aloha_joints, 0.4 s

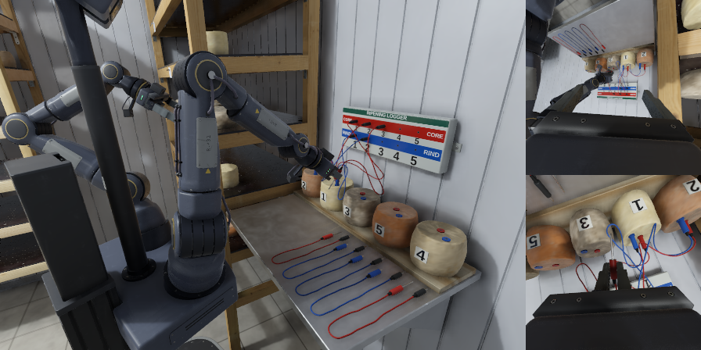R joints -63 26 -76 117 -8 -2 31, 543 -283 1080, 79 -19 -58, 38 89 23, 12. L joints -31 -39 8 113 4 64 -17, 229 104 1292, 52 -63 -58, 77 64 0, 110. Torso joints 519. Base. Camera -213 -681 1404, 67 65 -36, 68 -73 -5
[-0.541, -0.676, 0.148, 1.978, 0.070, 1.121, -0.299, 1.00, -1.105, 0.451, -1.322, 2.046, -0.136, -0.035, 0.537, 0.11, 0.519, 0.000, 0.000, 0.000]

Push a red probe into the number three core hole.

[-0.541, -0.677, 0.148, 1.979, 0.070, 1.121, -0.299, 1.00, -0.793, 0.668, -1.233, 2.001, -0.204, -0.549, 0.470, 0.00, 0.519, 0.000, 0.000, 0.000]
